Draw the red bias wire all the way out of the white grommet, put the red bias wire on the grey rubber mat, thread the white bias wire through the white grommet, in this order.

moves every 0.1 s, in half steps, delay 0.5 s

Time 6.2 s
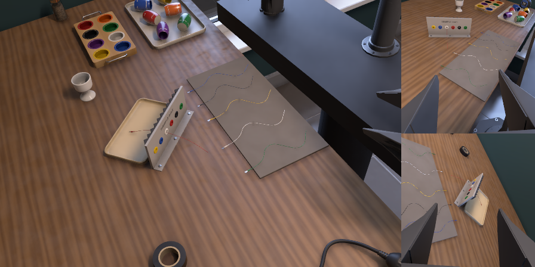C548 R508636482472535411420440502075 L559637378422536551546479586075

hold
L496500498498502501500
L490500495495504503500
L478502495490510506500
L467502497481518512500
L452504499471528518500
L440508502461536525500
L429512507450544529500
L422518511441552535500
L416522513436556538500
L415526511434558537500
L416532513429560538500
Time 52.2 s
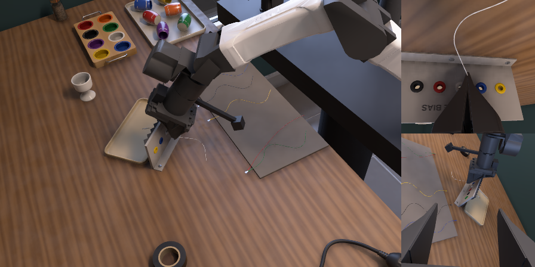C548 R508636482472535411420440502075 L466677409442581509489503401000

L496482517483524511500
L495482515483522511500
L495480510488516510500
hold
hold
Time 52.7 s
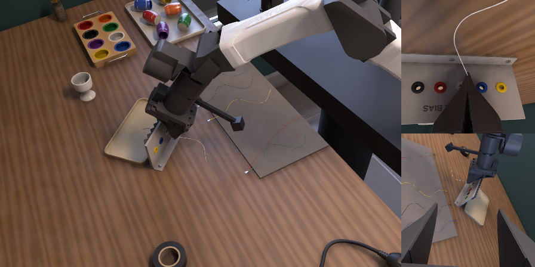C548 R508636482472535411420440502075 L465677410442581509485500401000

hold
hold
hold
hold
hold
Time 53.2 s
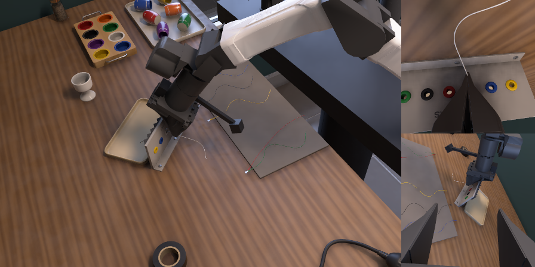C548 R508636482472535411420440502075 L466678411442581509476493403000

hold
hold
hold
L494476502500502507510
L492478503499502506519
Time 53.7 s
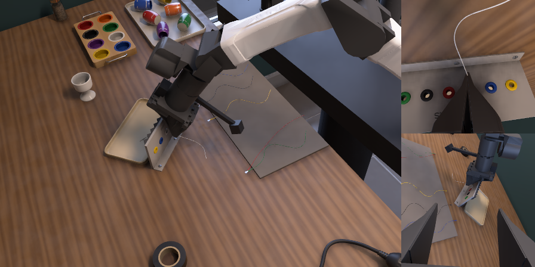C548 R508636482472535411420440502075 L466678411441581509476493403000

hold
hold
hold
L494476502499502506506
L501472502498502504500
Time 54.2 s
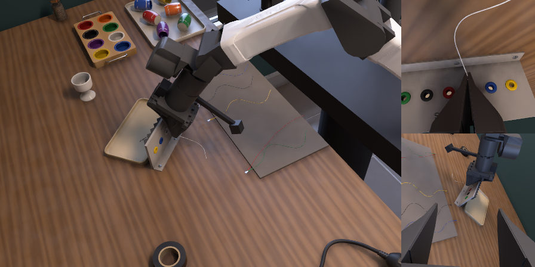C548 R508636482472535411420440502075 L466678411441581509476493403019

L513464501498502501508
L529450501497502499500
L547430499498502497512
L566408492498504494500
L579390486496506490515
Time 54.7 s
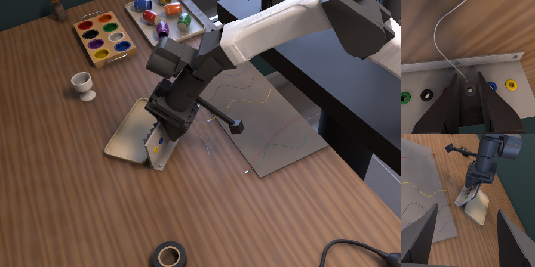C548 R508636482472535411420440502075 L466678411441581509475493403033

L589378480494508487500
L598376476494510483511
L603384475492510479500
L605398479492510476504
L591420483492508476500
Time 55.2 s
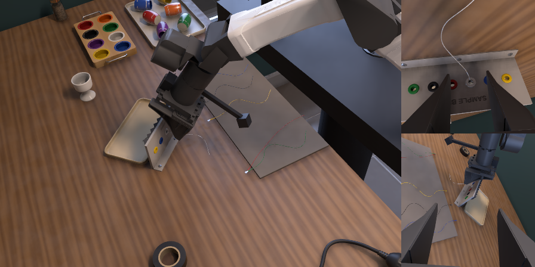C548 R508636482472535411420440502075 L473667410444582509474493404060

L570438484495508482500
L549456488497506488500
hold
hold
hold
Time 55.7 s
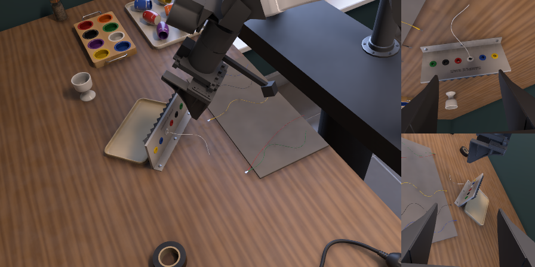C548 R508636482472535411420440502075 L487649406452587508470492405075

L504472500
L502472499
hold
hold
hold
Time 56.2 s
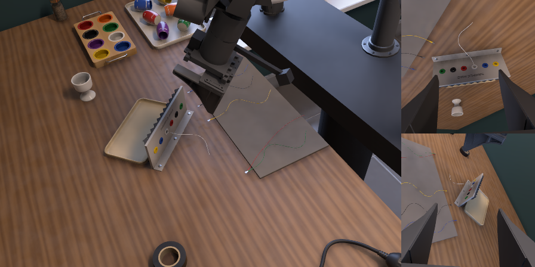C548 R508636482472535411420440502075 L492648405457590507468492406075

hold
hold
hold
hold
hold
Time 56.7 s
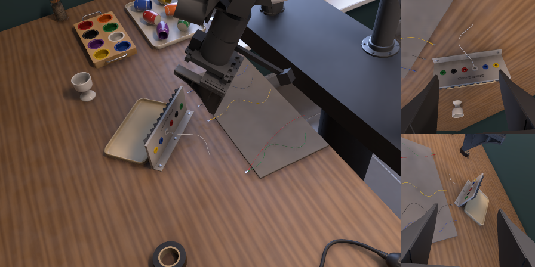C548 R508636482472535411420440502075 L492648405458590507468492406075

hold
hold
hold
hold
hold
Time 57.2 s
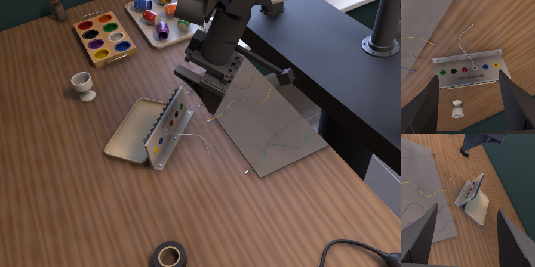C548 R508636482472535411420440502075 L492648405458590507468492406075

done
